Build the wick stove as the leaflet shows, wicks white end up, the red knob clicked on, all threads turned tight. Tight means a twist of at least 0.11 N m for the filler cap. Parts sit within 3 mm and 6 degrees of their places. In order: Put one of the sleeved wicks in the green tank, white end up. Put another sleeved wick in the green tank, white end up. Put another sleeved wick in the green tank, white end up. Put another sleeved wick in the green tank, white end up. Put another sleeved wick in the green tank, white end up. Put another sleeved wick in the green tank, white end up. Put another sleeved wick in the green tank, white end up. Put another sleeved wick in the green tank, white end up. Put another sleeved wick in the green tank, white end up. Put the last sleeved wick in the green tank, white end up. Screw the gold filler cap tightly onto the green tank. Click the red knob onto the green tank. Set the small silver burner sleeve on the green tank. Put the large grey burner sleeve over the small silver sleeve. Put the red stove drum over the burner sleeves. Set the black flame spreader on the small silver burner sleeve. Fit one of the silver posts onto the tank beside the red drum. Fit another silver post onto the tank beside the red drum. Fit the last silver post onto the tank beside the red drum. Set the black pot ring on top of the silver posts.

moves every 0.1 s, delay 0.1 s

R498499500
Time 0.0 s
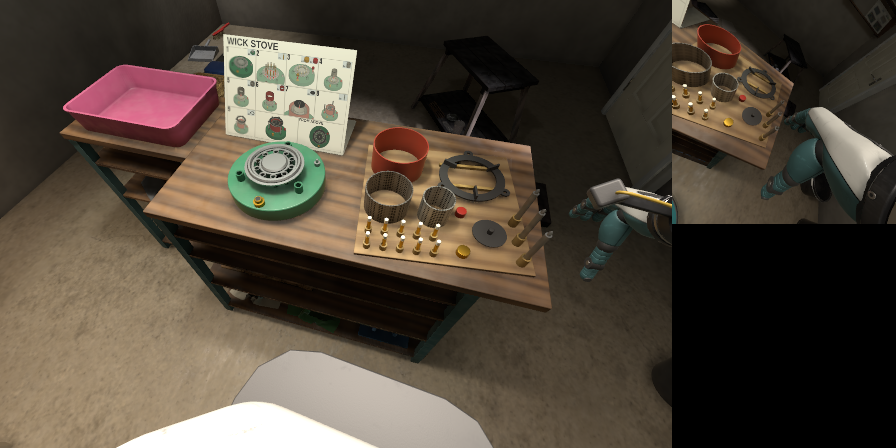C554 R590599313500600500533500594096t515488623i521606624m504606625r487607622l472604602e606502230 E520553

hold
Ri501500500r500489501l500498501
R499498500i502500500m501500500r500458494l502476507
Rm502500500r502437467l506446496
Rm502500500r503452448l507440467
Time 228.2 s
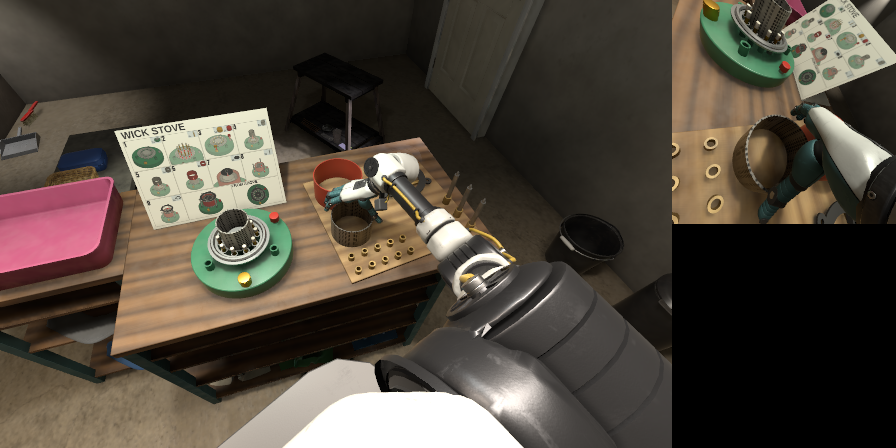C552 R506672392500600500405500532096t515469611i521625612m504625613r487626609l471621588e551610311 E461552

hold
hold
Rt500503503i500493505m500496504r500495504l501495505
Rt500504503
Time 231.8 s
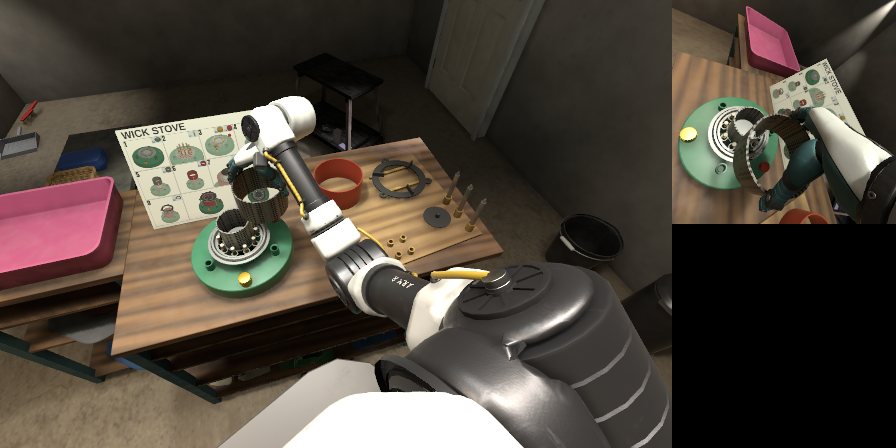C552 R446629379500600499405500532096t515477617i521614619m504612622r488608621l472605602e505611310 E461552

R457503477
R467508480501499500500t499509502i498488504m500492502r501497501
R480508487
R491504493
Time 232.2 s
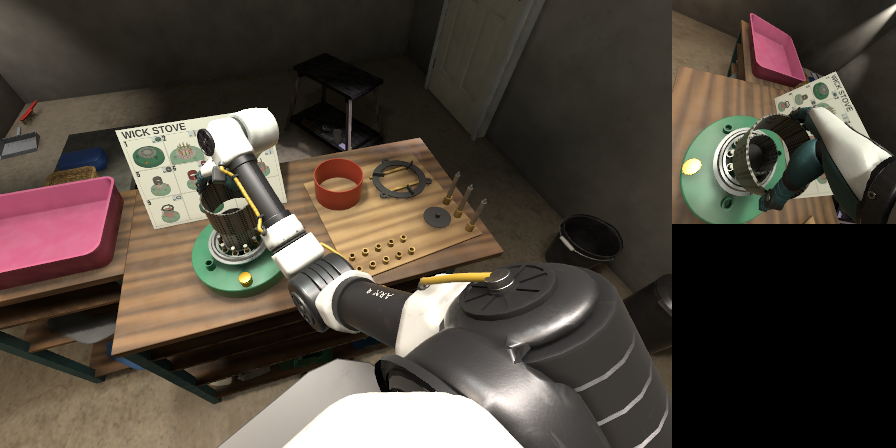C552 R431631372500600499405500531096t515477617i521614619m504612622r488608621l472605602e491610303 E461552

hold
hold
hold
R499498498
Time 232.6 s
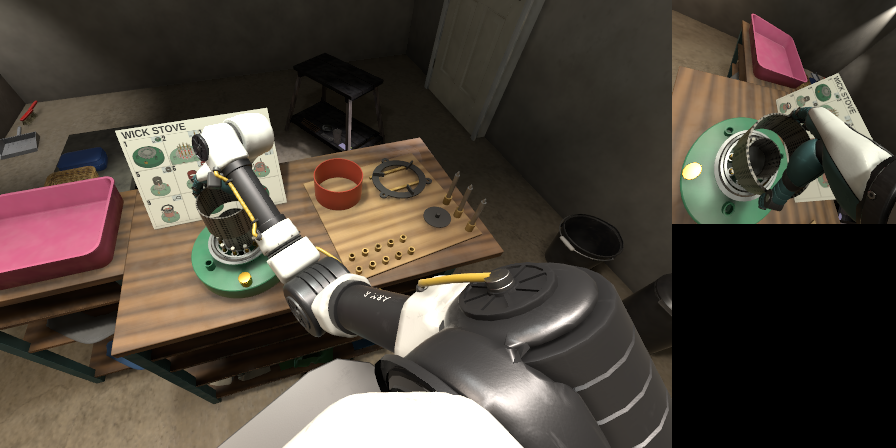C552 R429632371500600500405500531096t516478618i521615619m504613622r488608621l472605602e489611301 E461552

Rm501490502r501495501
hold
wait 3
R501498499
Rt496507503i499486505r501497501
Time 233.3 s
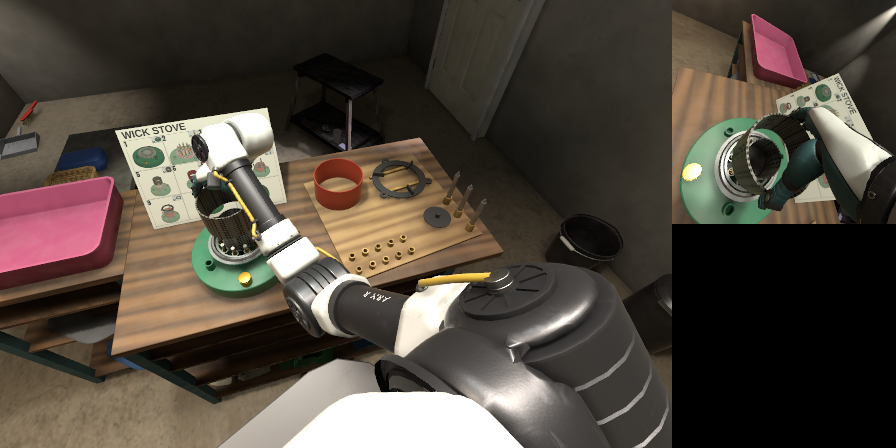C552 R429632371500600500405500531096t517478617i521615619m504613622r488608621l472605602e489611301 E461552

hold
hold
hold
hold
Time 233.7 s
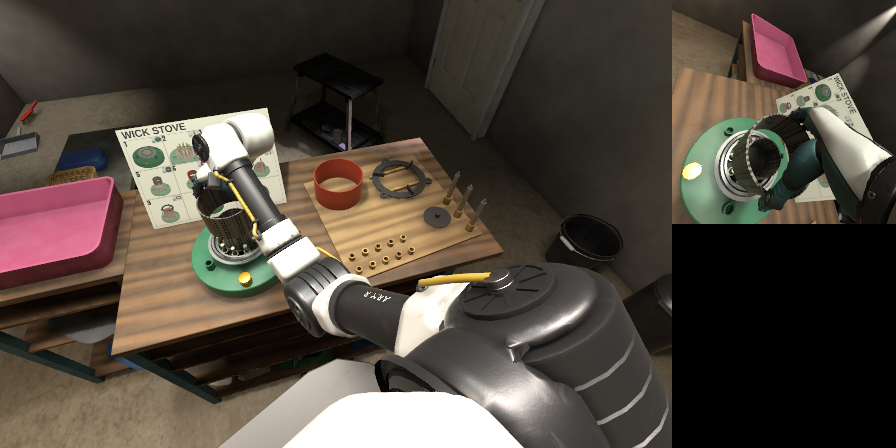C552 R429632371500600500405500531096t516476617i521614620m504612622r488608621l472605602e489611301 E461552

R499505499
R498514499499500501500
R498522499
R499523499500500500500
R500521499
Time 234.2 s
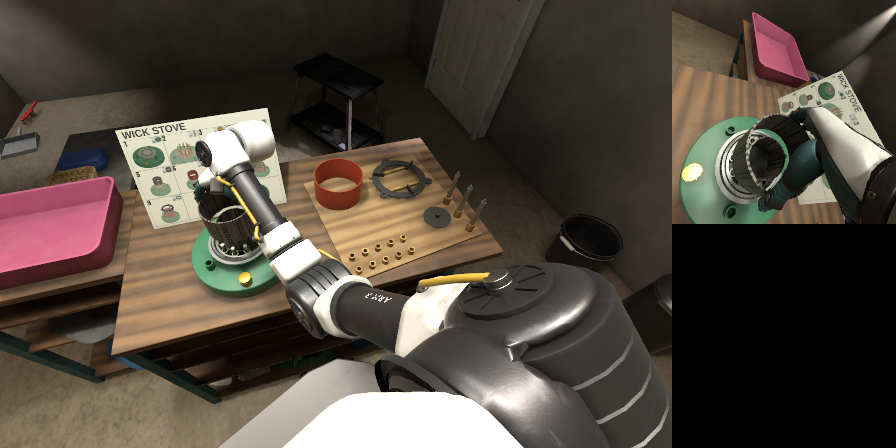C552 R429637371499600498405499531096t516476617i521614620m504612622r488608621l472605602e490612301 E461552

R500517498
R500510498
hold
hold
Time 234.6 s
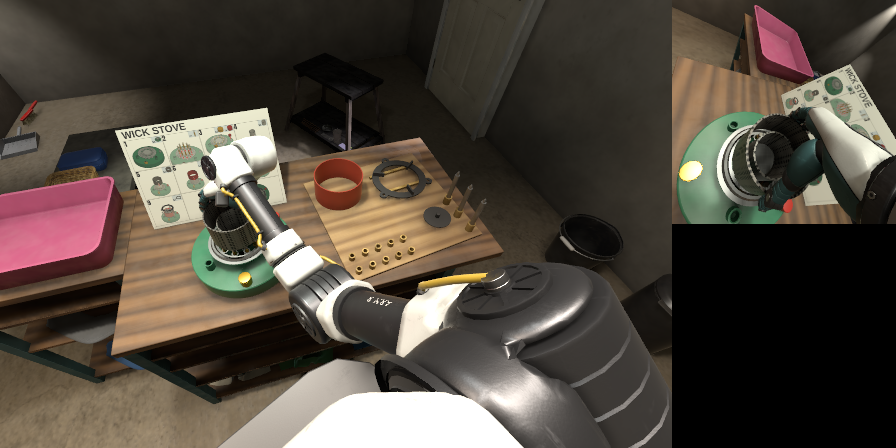C552 R429644371499600499405500531096t516476617i521614620m504612622r488608621l472605602e491613299 E461552

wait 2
R499499499
R499501499
R499502499
R499503499
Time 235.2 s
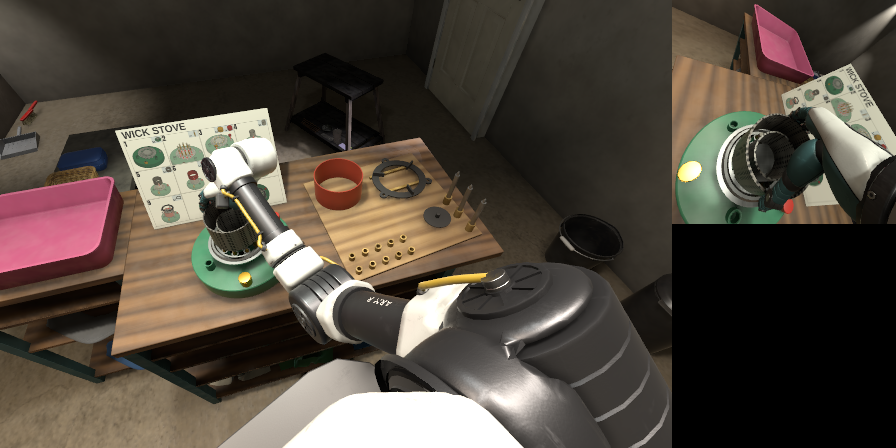C552 R429645371499600499405500531096t516476617i521614620m504612622r488608621l472605602e491613299 E461552

R500504499m500492501r501496501
R500504499
R500504499
R500504499
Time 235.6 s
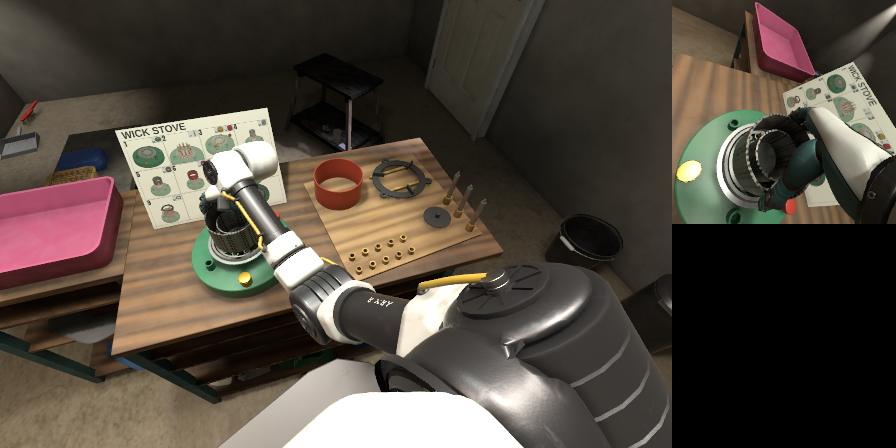C552 R429647371499600499405500531096t516476617i521614620m504612622r488608621l472605602e491613299 E461552

R500504498
R500504498
R500503498
R500504499
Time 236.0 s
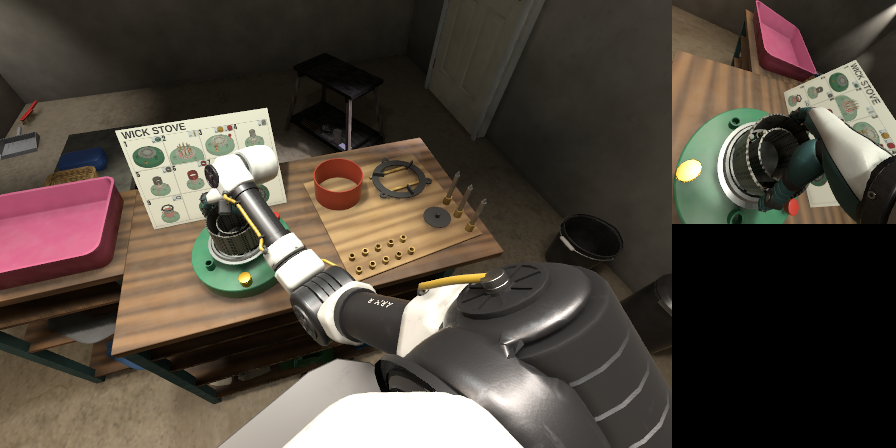C552 R429650371499600499405500531096t516476617i521614620m504612622r488608621l472605602e492614299 E461552

R500504499
R500504499
R500504498
R500504498
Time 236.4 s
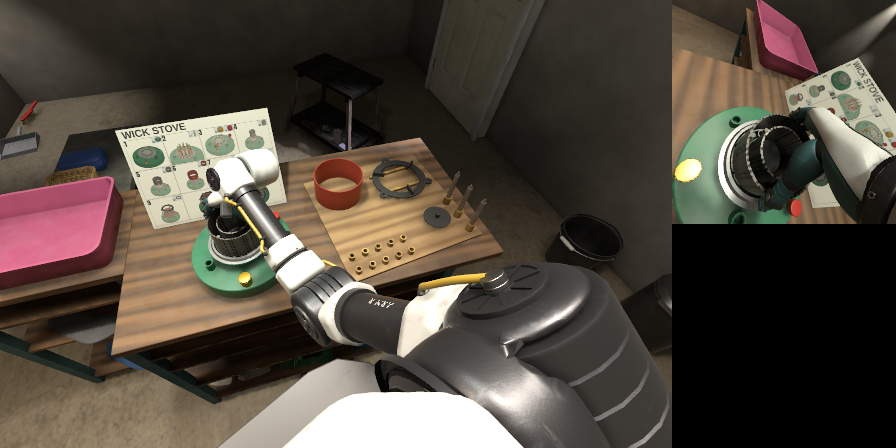C552 R429652371499600499405500531096t516476617i521614620m504612622r488608621l472605602e492614299 E461552

hold
R499501498
hold
R500498499
hold
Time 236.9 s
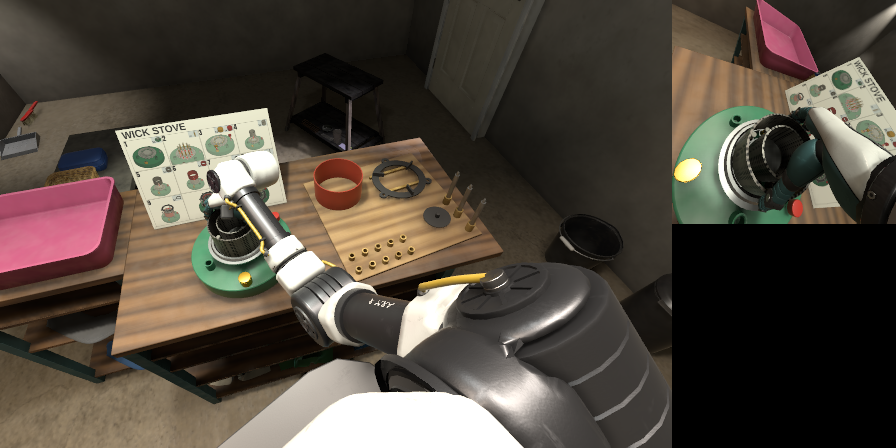C552 R428653371499600499405500531096t515476617i521614619m504612622r488608621l472605602e492614299 E461552

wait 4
R500499498i499490504m501494502r500497501
Rt498503501i500496502m500498501r500499500
Rt500499499i500501499m500501499r500501500l500501499
Rt500497498i500502498m500502498r500503498l500503498
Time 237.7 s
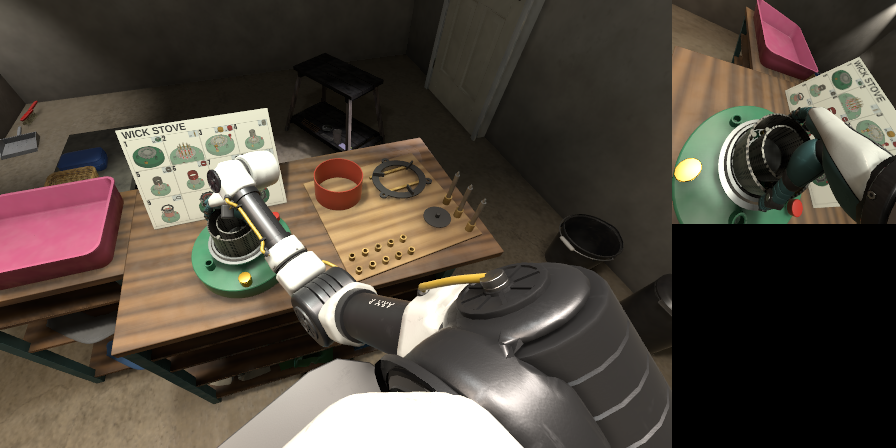C552 R429653371499600499405500531096t515477617i521615619m504613622r487608621l472605602e492614299 E461552

Rt504495497i500504497m500504497r500505497l500505496
Rt499491493i500510492m500511491r501515490l499514488
Rt496493494i500507495m500510493r500512491
Rt497498497i500503497m500506495r500509493l499508493
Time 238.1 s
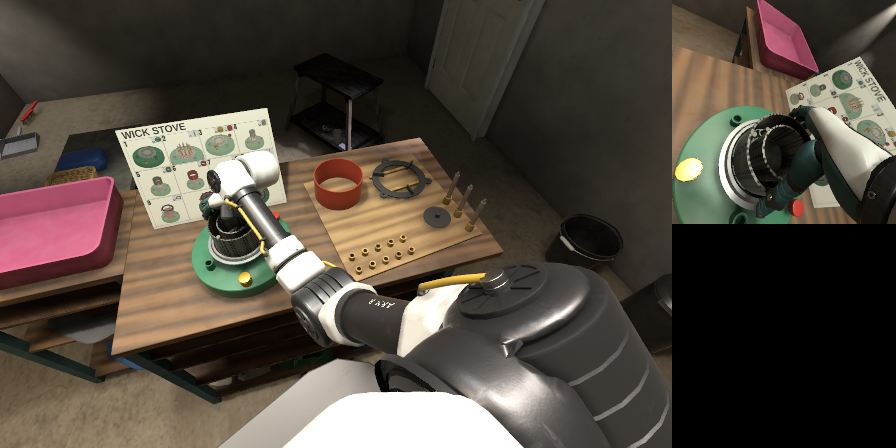C552 R429653371499600499405500531096t517469613i521621615m504619618r487616616l472612596e492614299 E461552

R500497499t500502501m500501499
R500492499
R500486499
R499481499
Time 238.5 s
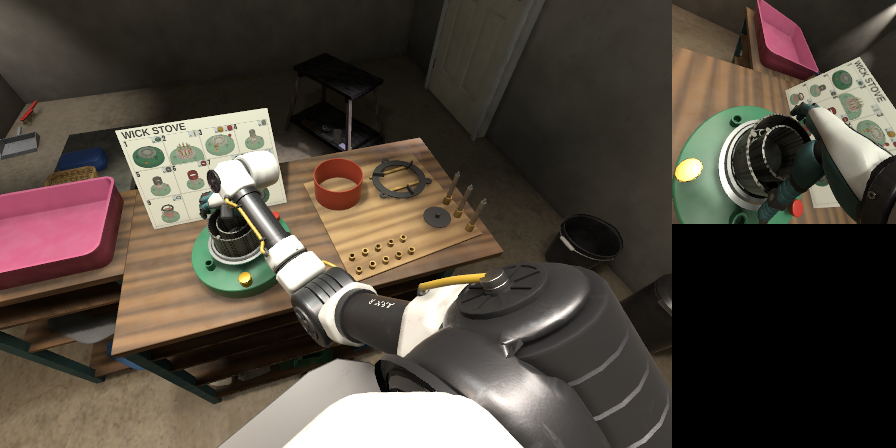C552 R429652371499600499405500531096t515468611i521624612m504625613r487625609l471620589e492614299 E461552

R499480498
R500480499
R500482499
R500487499
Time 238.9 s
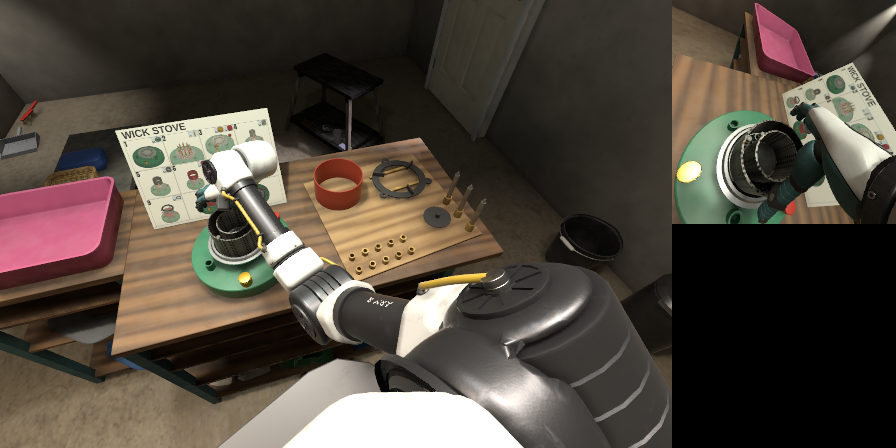C552 R428646371499600499405500531096t515469612i521624612m504625613r487625609l471620589e491613299 E461552

hold
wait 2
Rt500501500i500499501
Rt500504503i501496504m500498502r500493503l500499501
Rt500510507i502489509m501492506r500460507l501483512
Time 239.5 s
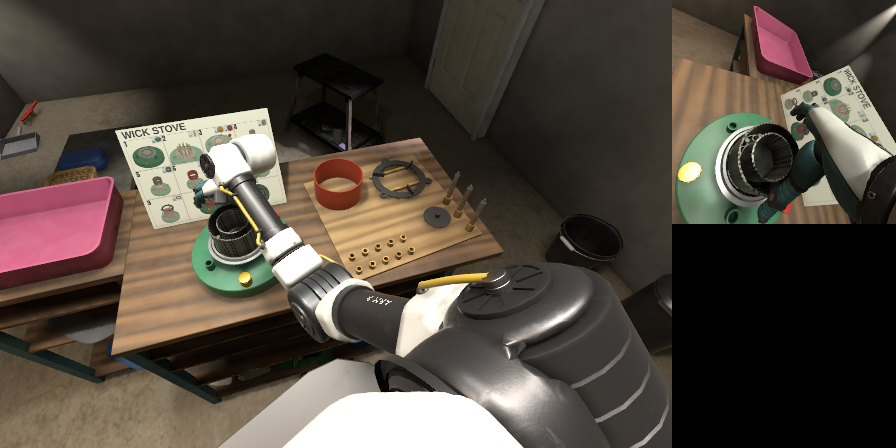C552 R429643371499600499405500531096t515469612i521623612m504624613r487625609l471620589e491612300 E461552

Rt499515509i502485510m502486509r501426486l504447515
Rt499514508i501487508m502485510r502431463l507425487
Rt501509505m501490506r503462457l506443459
Rr501489471
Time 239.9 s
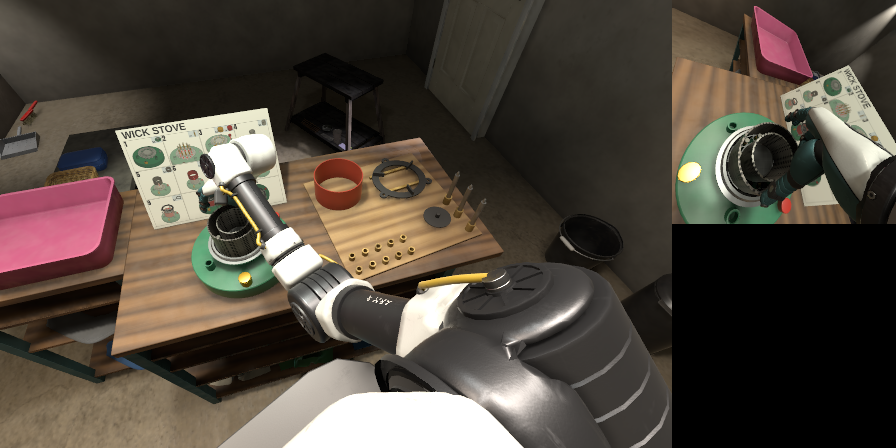C552 R429643371499600499405500531096t514483621i523609623m506611623r488551596l476563602e491612300 E461552

Rt501502501r501498488l501497483
Rr500500494l501500494
R505497502500501501500t500512501i500485501m500489500l501500496
R514495508501503503500i500484501m500488500
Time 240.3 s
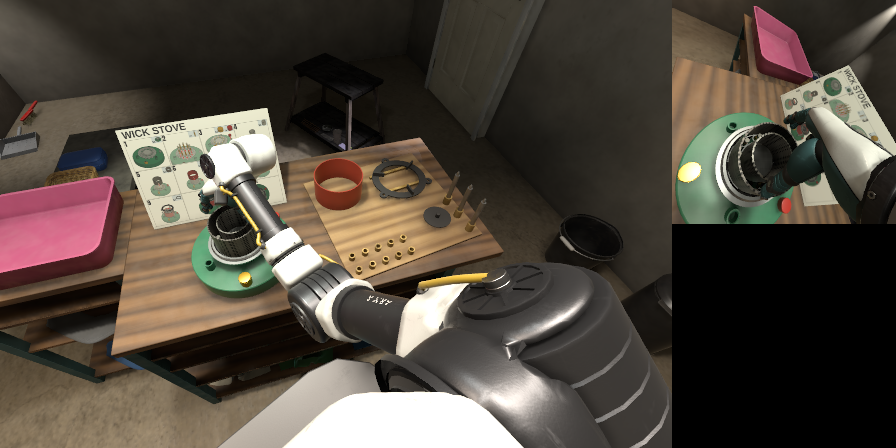C552 R429643371499600499405500531096t515488623i523606624m506607625r490540567l478539563e491612300 E461552

R527495516502505505500t499513500i500487500m500488500
R539499524503507507500t499512500i500488500m500488500
R549505529504508508500t500514500i500487500m500488500
R553509531504508509500t500513500i500488500m500488500
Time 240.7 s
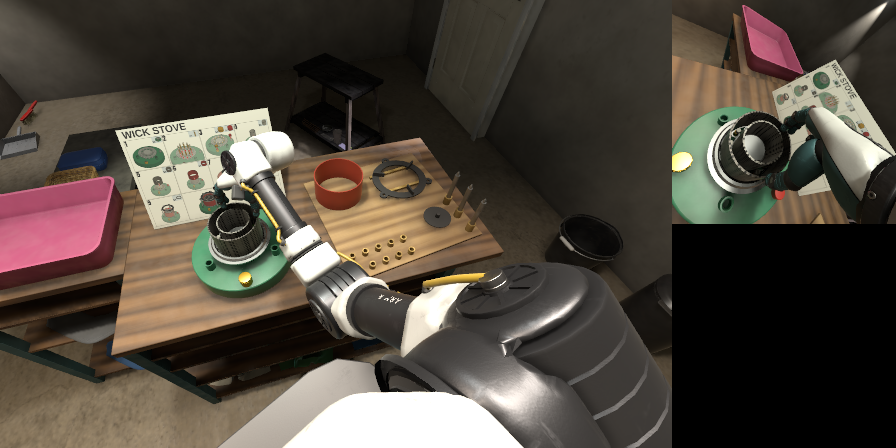C552 R437642377494600501407494536070t515504624i523587625m506591625r490540566l479539560e500615302 E461552

R554511531505507508500t500511500i500488500m500488500
R554512531505507508500t500510500i500488500m500488500
R554514530504508507500t500509500i500489500m500488500
R555514529504508507500t500509500i500495500m500489500
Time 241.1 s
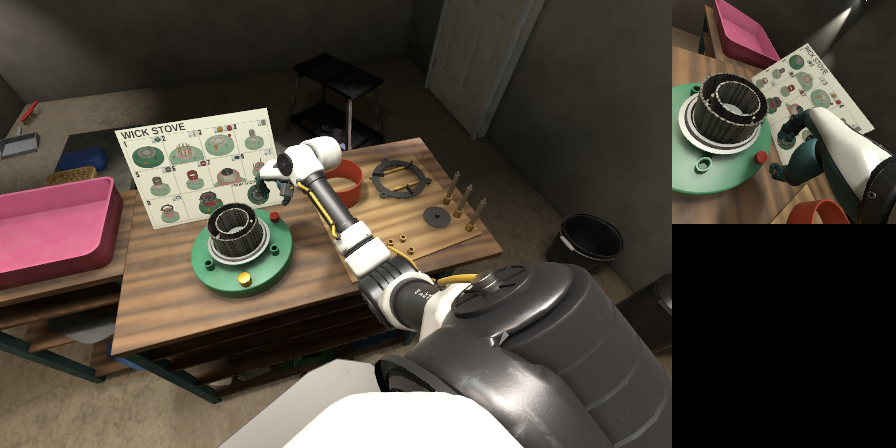C552 R457647390483598508412481545038t515520624i523570625m506575625r490540566l479539560e522618307 E461552

R555514529504509507500t500503500i500497500m500495500
R556513529505509507500t500503500m500497500
R556512528505510507500
R556510527506511507500t501510497i500495498m500495498r500500499l500501498
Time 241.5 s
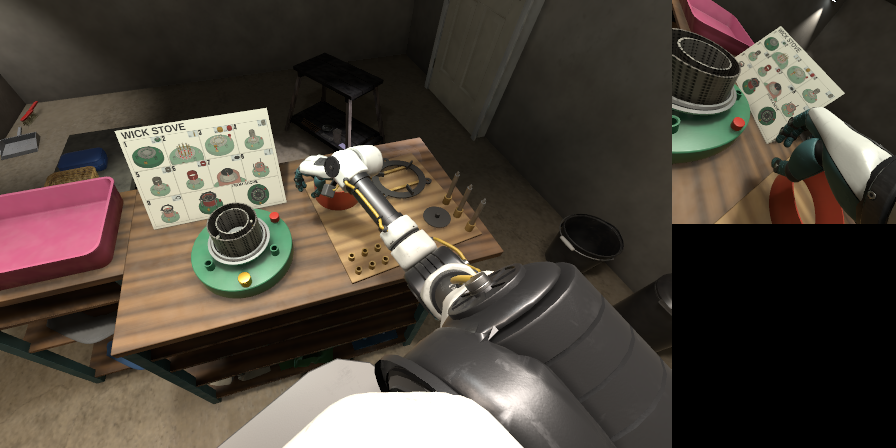C552 R480653403475595517421470554023t515527624i523564625m506565625r490540566l479539560e544613310 E461552

R556508526506513507500t500503499i500499499m500498499r500500501l500500499
R554507524506513506500t501508498i500496499m500496499r500500499l500500498
R549507520506512505500t500498501i500502501m500501501r500500501l500500501
R537507514505510504500t500504499i500499500m500498499r500500498l500500499
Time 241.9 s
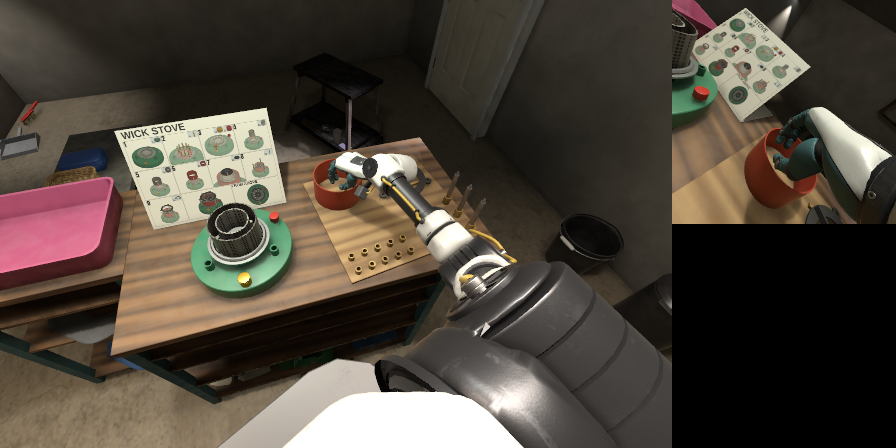C552 R501657414470591528434459563011t516534623i523560624m506561624r490540565l479539558e555608311 E461552

R524506508503507502500t499495502i500503501m500503501r500500501l500500501
R511503503
hold
R499498499t500499500
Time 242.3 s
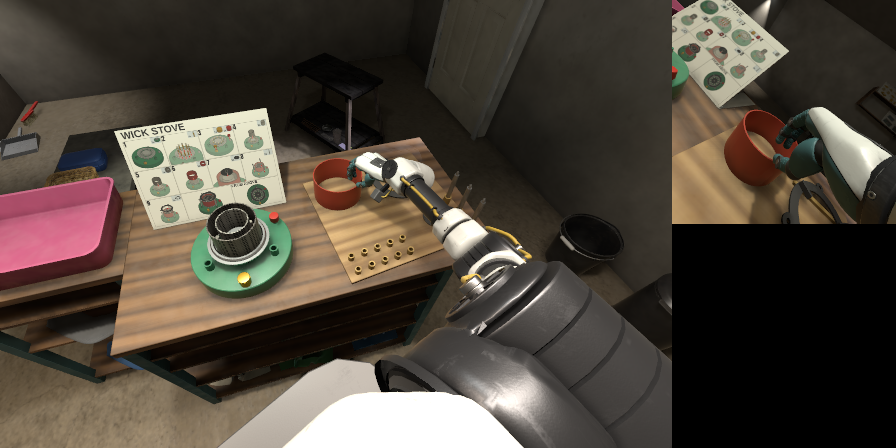C552 R510659418470589534441455566018t515530624i523563625m506563625r490540566l478539559e557607311 E461552

hold
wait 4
R497497498
hold
hold
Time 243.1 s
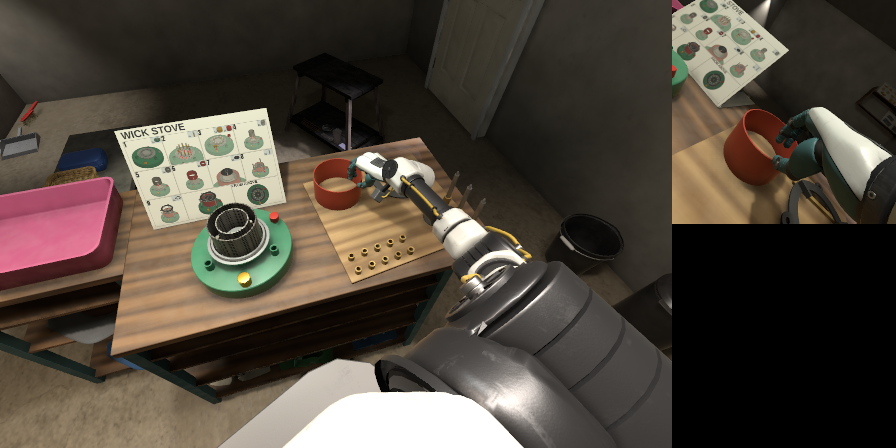C552 R510659418470589534440455566019t515530624i523563625m506564625r490540566l478539559e557607311 E461552

hold
R498504499500500501500
R497510499
R496515499
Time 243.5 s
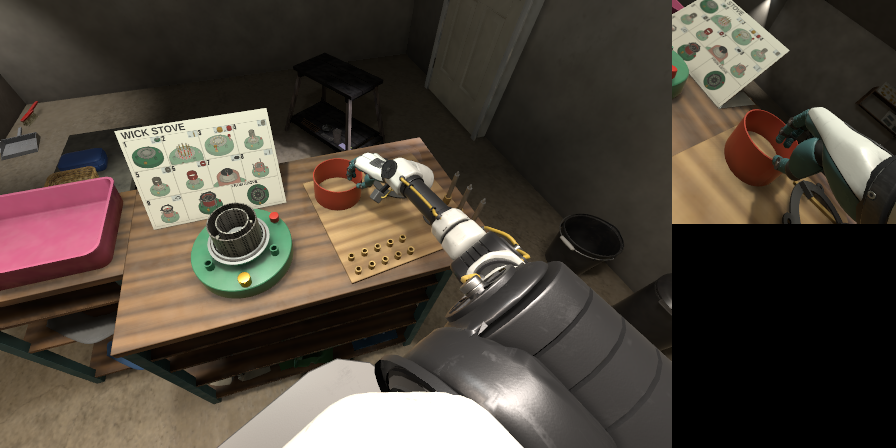C552 R509661418469589534441455566019t515530624i523563625m506564625r490540566l478539559e557607311 E461552

R497515499
R499514499
R500511499
R500507498
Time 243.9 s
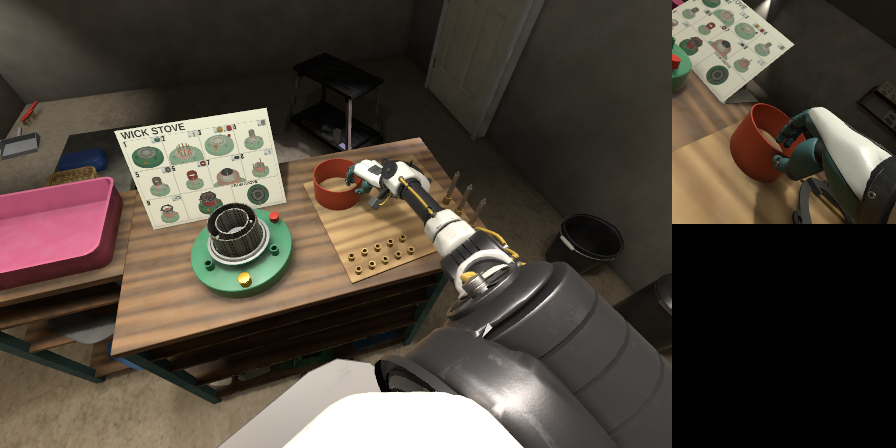C552 R509667418469589534441454566019t515530624i523563625m506564625r490540566l478539559e553608312 E461552

hold
hold
Rt500505500i500495500m500495500
hold
Ri500495500m500495500
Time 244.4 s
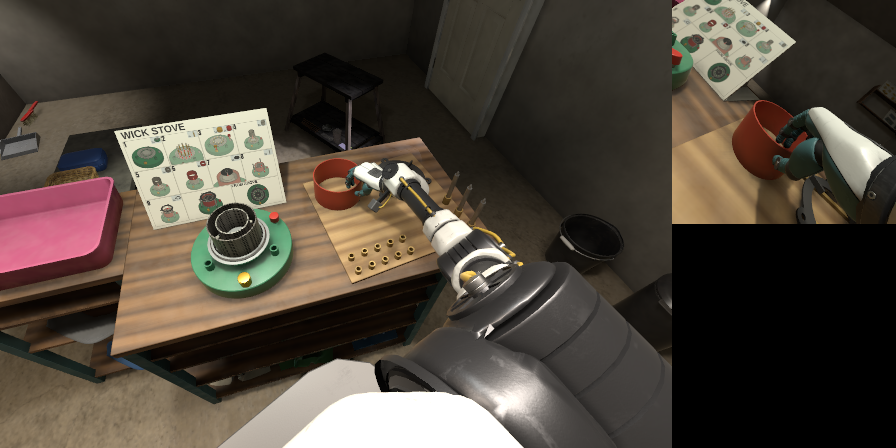C552 R509668418469589534441454566014t515532624i523561625m506561625r490540566l478539559e551608313 E461552

Rt500504500i500495500m500495500
Rt500504500i500495500m500495500
Rt500504500i500495500m500495500
Rt500499500i500495500m500495500
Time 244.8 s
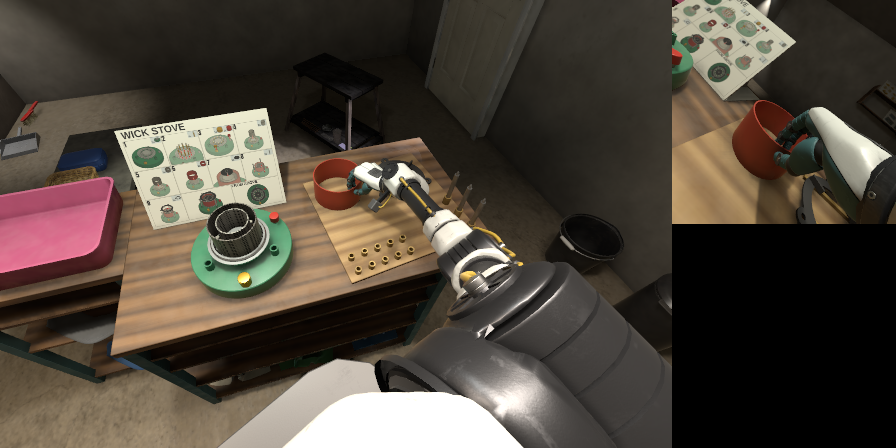C552 R509668418469589534441454566004t515536624i523555626m506555625r490540566l478539559e551608313 E461552

Rt501508497i499496498m500497498r500500499l501500499
Rt501510496r500501498l501500498
Rt501514496i499495497m500496497r500500497
Ri499493498m500494498r500500497l500501498
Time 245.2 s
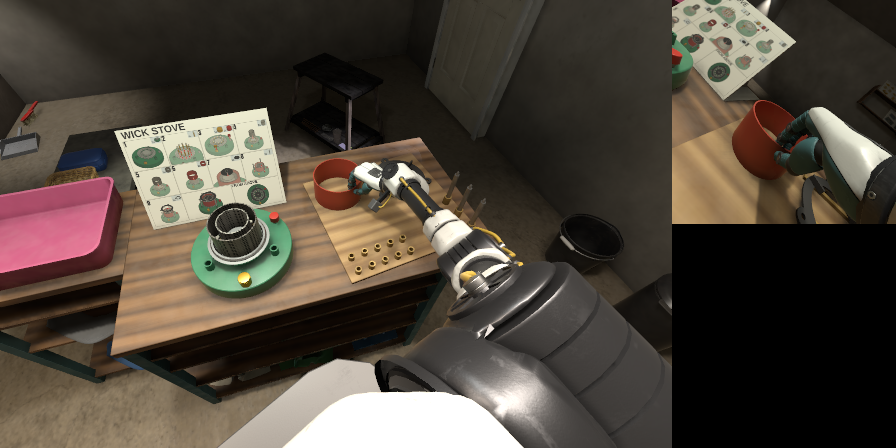C552 R509669418469589534441455566001t515538624i523553625m506553625r490540565l479539558e552608313 E461552

Rt501513497
Rt501513495i498492497m499493496r500501498
Rt502515495i498491497m499493496l500500499
Rt502516494i498491496m499492496
Rt502517494
Rt502518493i497490496m499491496r500500499
Rt502519492m499491495l501500499
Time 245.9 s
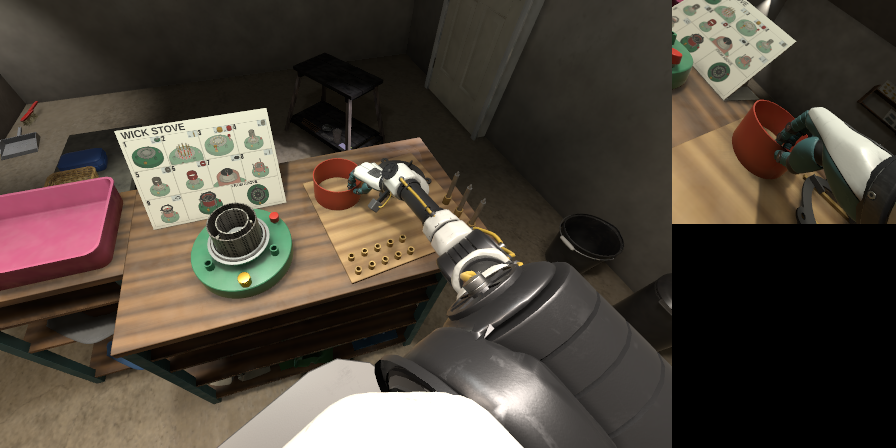C552 R509669418469589533441455567000t515539624i524553626m506553625r490541561l479540555e551608313 E461552

Rt502520492i497489496m499490495
Rt503521491i497488495m499490494
hold
Rt503523490i496487494m500489494r500501499
Rt503524489
Rt503525489i496487494m500488493l500501499
R500496498t503526489i496486494
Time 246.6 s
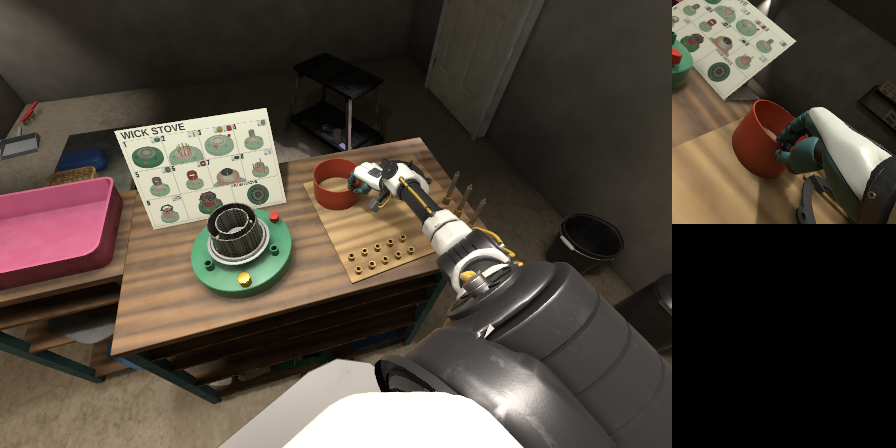C552 R509669418469589533441455567000t515539624i524552625m507553625r490542560l479540555e551608313 E461552

Rt503527488m497487493r500500499
Rt503528487i495485493
Rt504529486m499486491l500500499
Ri496484492m503485490
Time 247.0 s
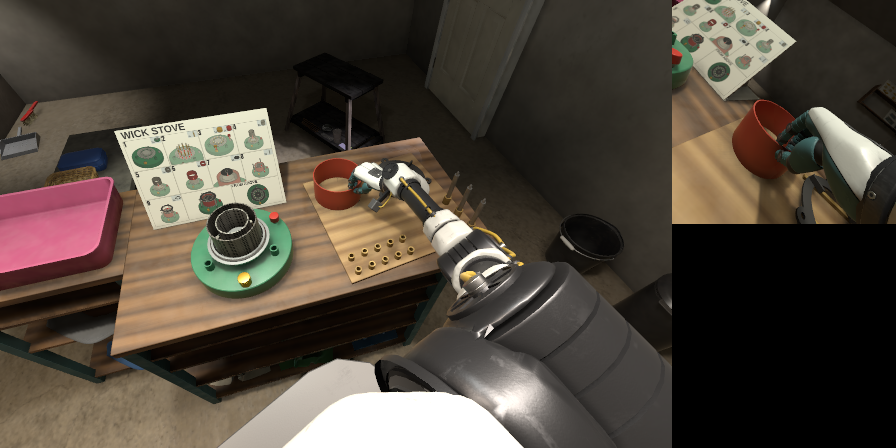C552 R509668418469589533441455567000t514540624i522553626m501553625r490542559l479541554e552608313 E461552

R498495498t506530485i498482492m504485491r499501499
R495486496501499500500
R489476494501497501500t503531484i498481491
R479468489502493501500t502533483m499484491r500500499
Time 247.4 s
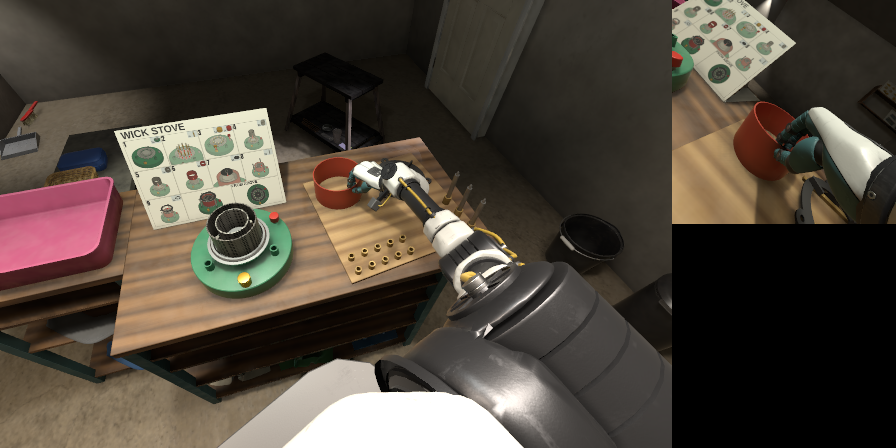C552 R508666417469589533440455566000t517540624i525552626m505553625r490542558l478541553e552608312 E461552

R470465485502490502500t503533482m499482489l500500499
R465463482501489502500t503534482i496480490
R465462482501489502500t503535481
R466462481501490501500
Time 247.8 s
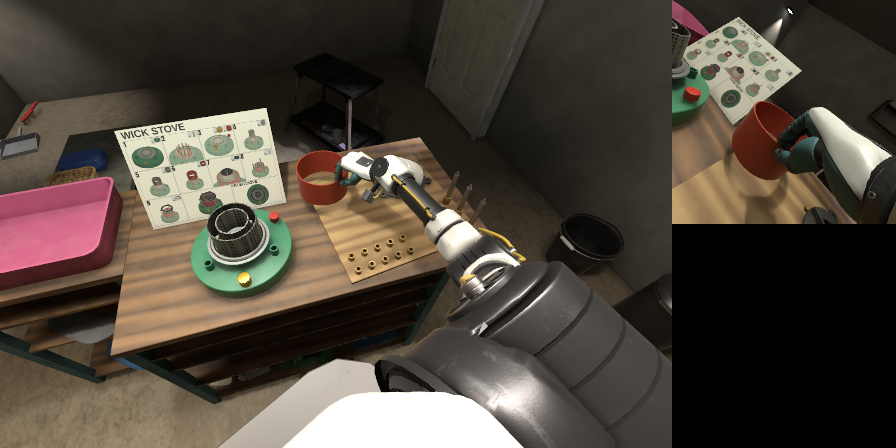C552 R497654412464588530433453558000t516540624i523553626m507552625r490542558l478541552e555609310 E461552

R467462480501490501500t503536479i495479489m498481488r500501499
R468461478501491501500t503537478l501501499
R469461478501492502500t504538478m498480487
R470462476500492502500t504538477i494478488m498479486
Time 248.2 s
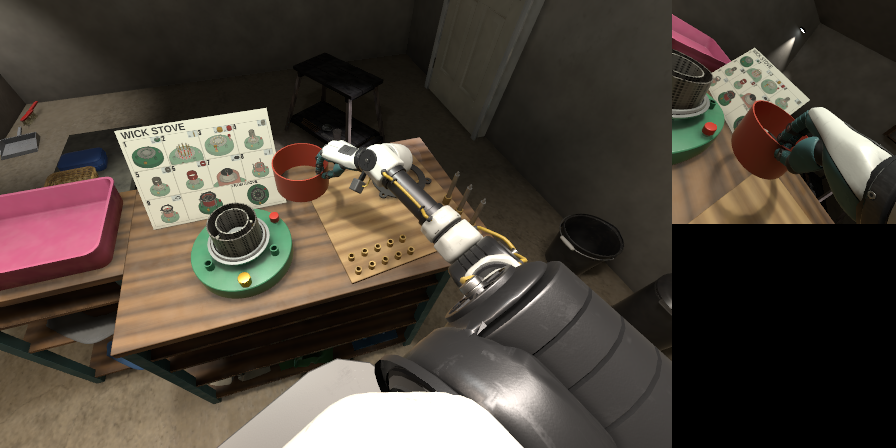C552 R483638404459588526426452548000t516541624i523552626m506553625r490543557l479542551e556609309 E461552

R469464474500493502500t504539476i494477488r500500499
R469467472500493501500
R467471469500494502500
R467477466500494502500
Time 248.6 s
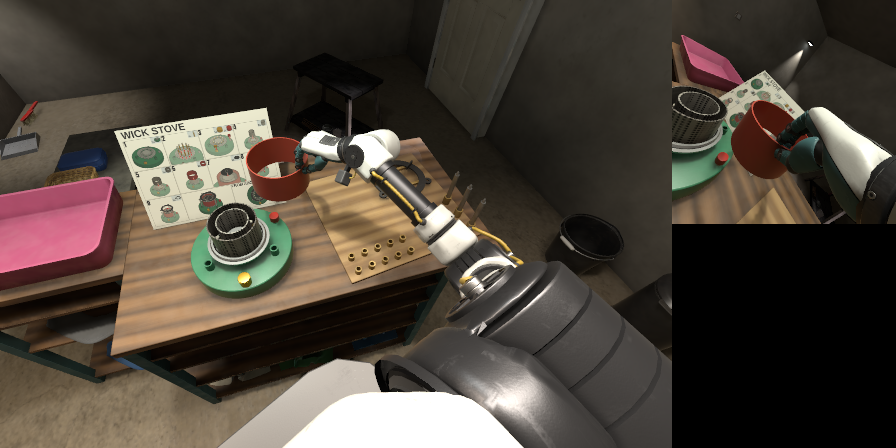C552 R473628395457587522423451542000t516541624i524552626m507553625r490543556l479542551e555610309 E461552

R466482463500494502500
R467489461501494501500
R467494459501493501500
R468499458501493502500
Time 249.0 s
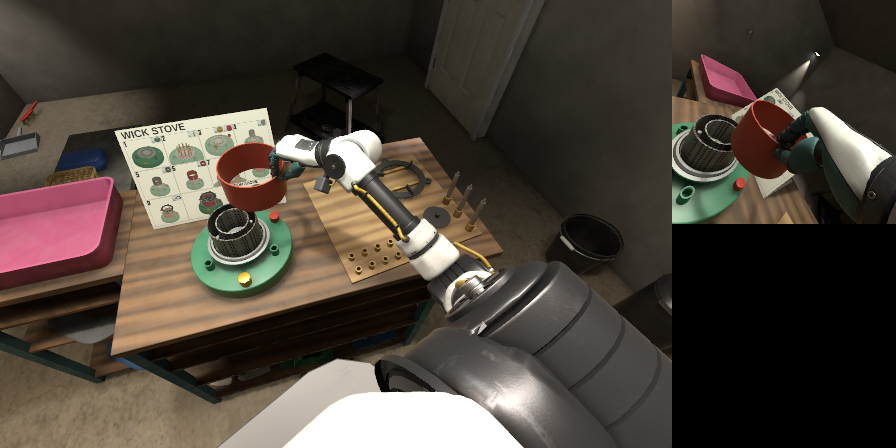C552 R460622382454587519421450536000t516541623i524552626m507553625r490543556l479542551e548615305 E461552

R470503458501493502500
R476507464502494502500
R482508472502495501500
R491505484501497501500
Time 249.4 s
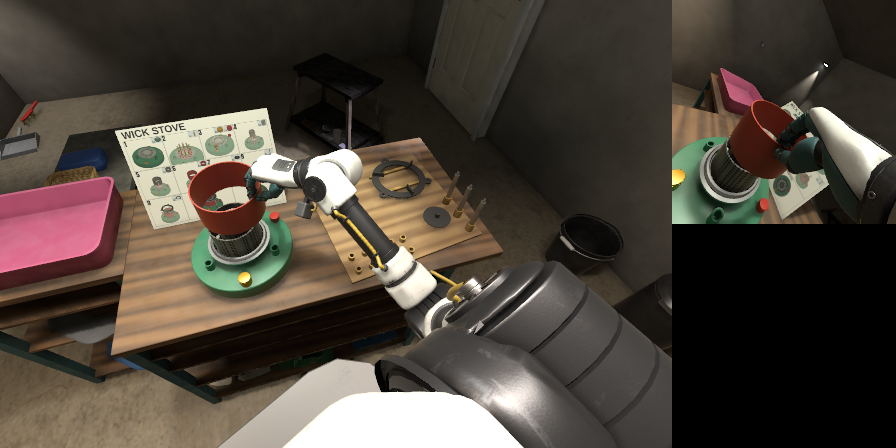C552 R450624367451586517419448528000t516541624i524552625m507553626r490543556l479542551e539623296 E461552

hold
R499498499
hold
hold
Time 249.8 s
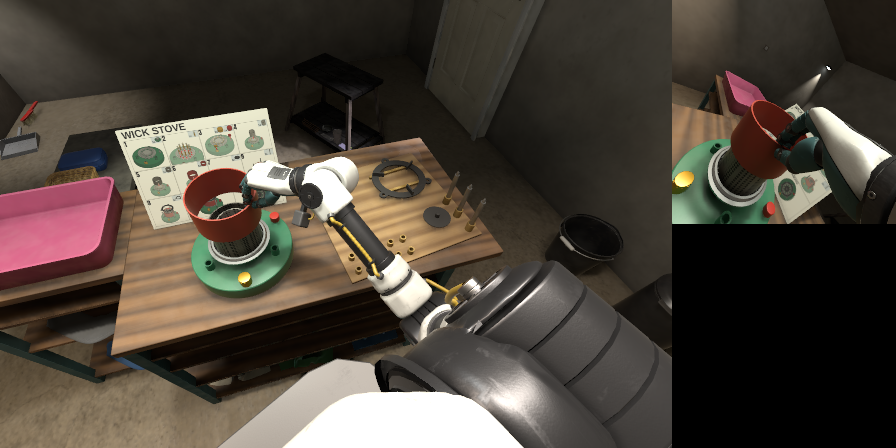C552 R448626365451586516419448526000t516541624i524552625m507553626r490543556l479542551e536625293 E461552

hold
hold
Rt503539477i494478488m497478485
R500498499
R500499499
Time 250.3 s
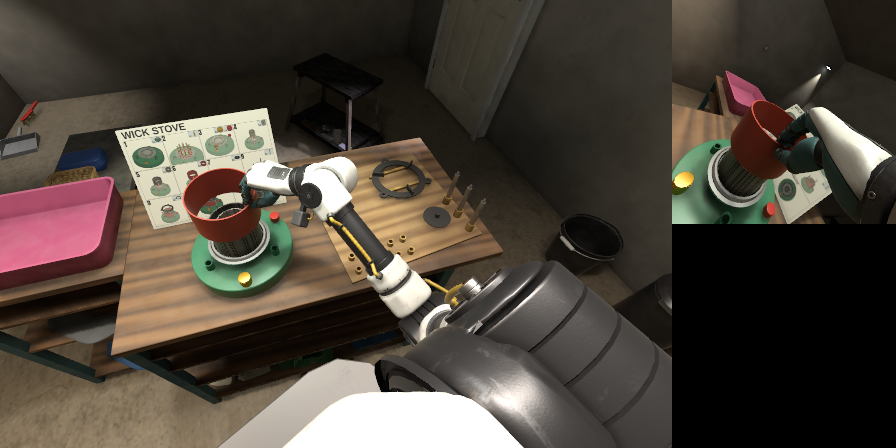C552 R448626365451586516419448526000t516541624i523552625m507553625r490543556l479542551e536625293 E461552

hold
hold
R500498498501500501500
hold
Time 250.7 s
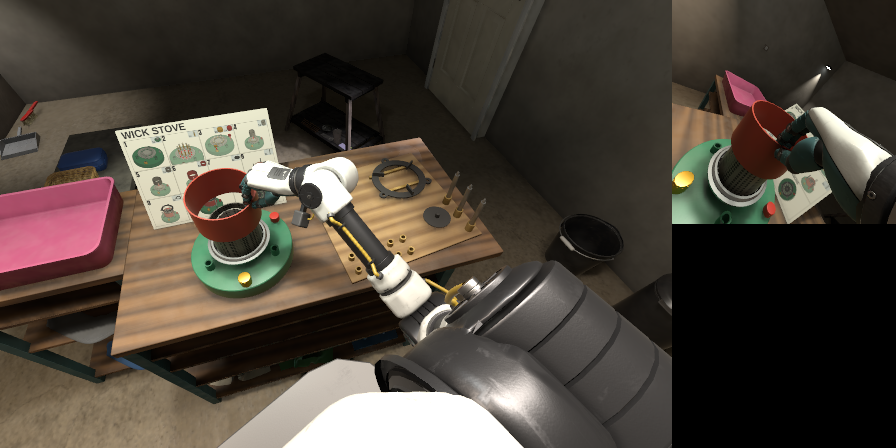C552 R448626365451586516419448526000t516541624i523552625m507553625r490543556l479542551e536625293 E461552

R500498499
R499502499498500499500
R499508499497500497500
R499516499
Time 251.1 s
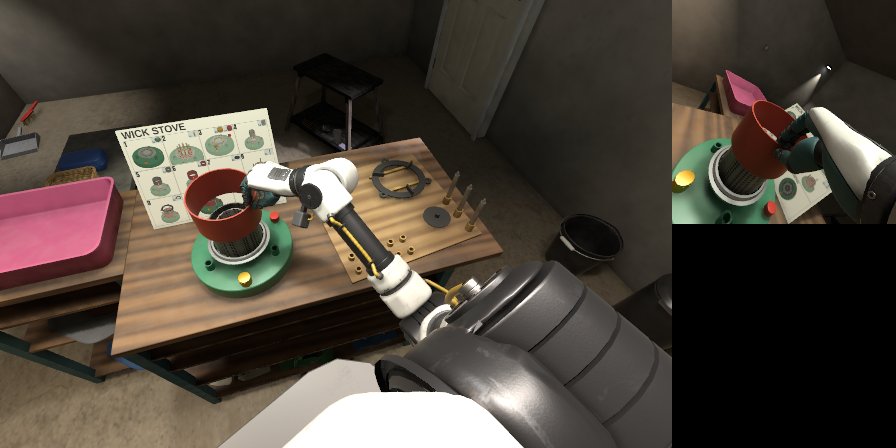C552 R448627365451586515418449527000t516541624i523552625m506553625r490543556l479542551e536625293 E461552

R499522499
R500527498500500500500
R500527498
R500525498t502538477
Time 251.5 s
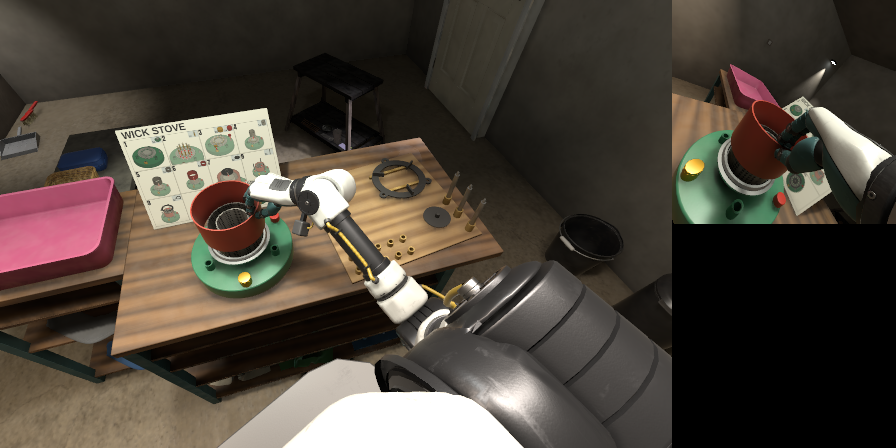C552 R448636365453587513417451528000t516541624i523552625m506553625r490543556l479542551e535626291 E461552

R500522499
R499512499
R499504499
hold
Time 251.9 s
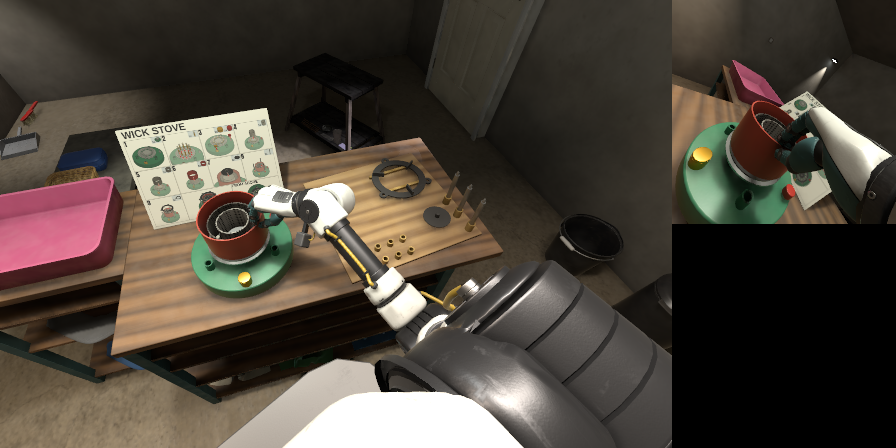C552 R448644365453587513417451528000t515541624i523552625m506553625r490543556l479542551e535627288 E461552

hold
R500497498
hold
hold
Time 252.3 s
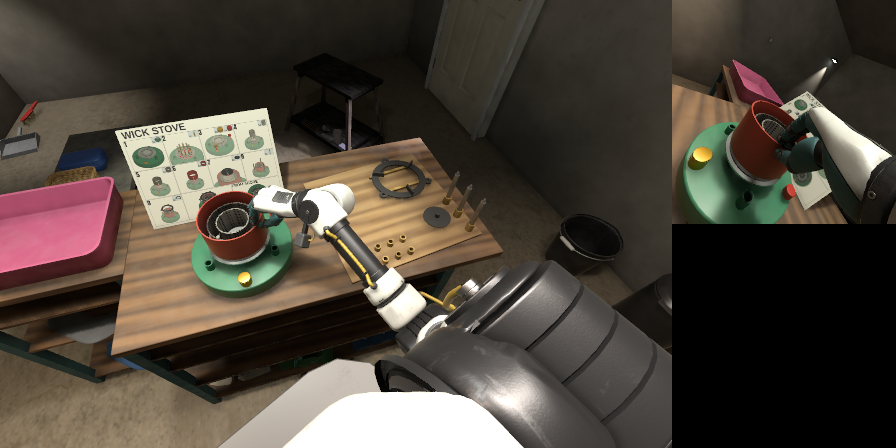C552 R448644365453587514417451528000t515541624i523552625m506553625r490543556l479542551e534627288 E461552

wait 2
R499499500500500500500
R499500500499500500500
R499502500
R500502499
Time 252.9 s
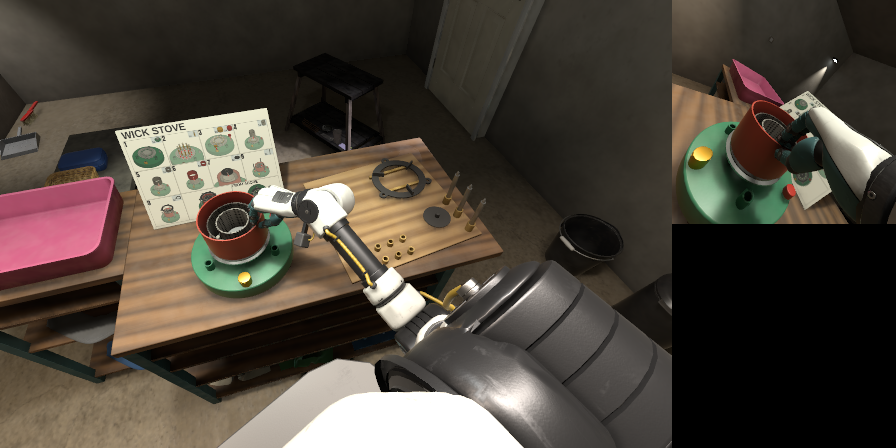C552 R448645365454588513417452528000t515541624i523552625m506553625r490543556l479542551e534627288 E461552

R500503499
R500503499
R499504499
R499503499t502538478m497477484
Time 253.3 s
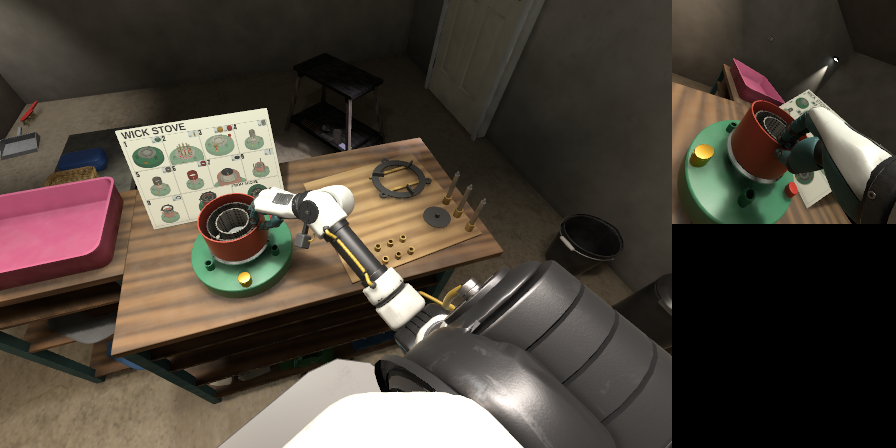C552 R448647365454588513417452528000t515541624i523552625m506553625r490543556l479542551e534627288 E461552

R499503499
R500502499
R500501498
hold
